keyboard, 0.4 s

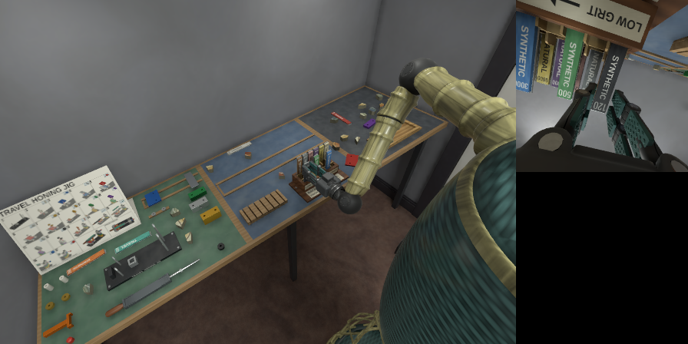R 130 807 796, -53 3 85, -85 0 -53, 29. Base. Camera 954, -8 71 70, 99 11 0

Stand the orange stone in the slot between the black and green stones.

> z9
